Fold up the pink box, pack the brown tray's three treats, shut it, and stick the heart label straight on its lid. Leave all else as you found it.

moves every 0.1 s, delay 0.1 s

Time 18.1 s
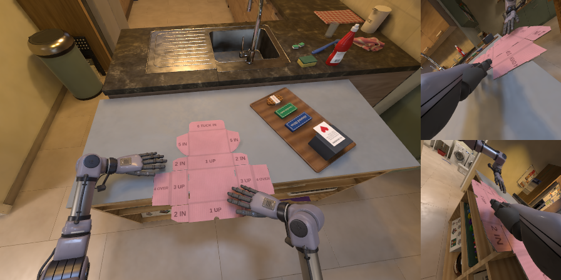C557 R537680282476596512413473541028t555604574i530643597m505651605r480645598l456619589e569652189 L428679322527596508409529471030t556396574i530357597m505347602r480356598l456380588e406639235 E500558

R493512494 L502502532501499497500
R499512499 L501504529501500497500
R500511501 L501508527501500498500
R501511500m500502497 L500513516
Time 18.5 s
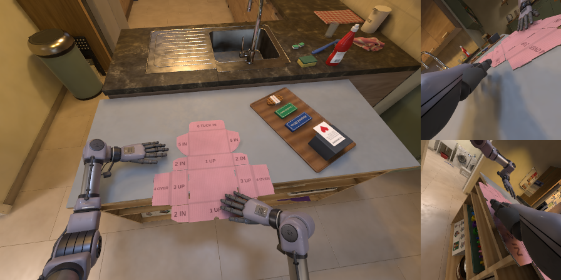C557 R533685278475596511412472539029t555604574i530643597m505651605r480645598l456620589e561652186 L429680336532594510410533471030t556396574i530357597m505347602r480356598l456380588e412633251 E500558

R501511500 L500517506
R500507499m500502497 L500513500
R500503500m500502496r500497503 L500506499
Rm500501499l499502497
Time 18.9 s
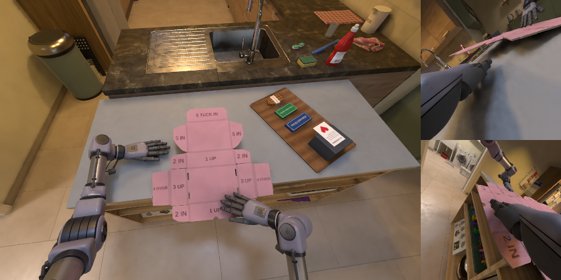C557 R533688278475596511412472539029t555604574i530643597m505651605r480645597l456620588e562652186 L429686340533594510411534471030t556396574i530357597m505347602r480356598l456380588e415629258 E500558

R500501500m500502497r500498501l499502496
Rm500504495r500500499 L500500500
Rm500503496l499503495
Rm500502497r500499501l499502495
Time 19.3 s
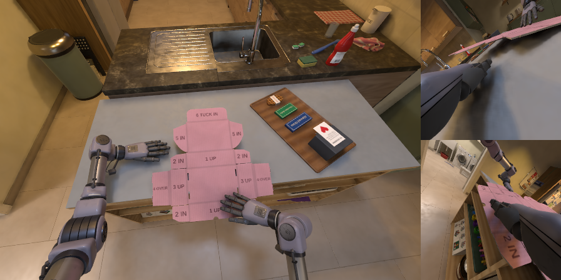C557 R533688278475596512412472539029t555604574i530643597m505652604r480645597l456621588e562652185 L429686340532594510410534471030t556396574i530357597m505347602r480356598l456380588e415629258 E500558

Rr500499501
Rl500500498 L507500502
Rm500502497r500498502l500499501 L521500504500502500500
Rm500502496l500500501 L533500506500504500500
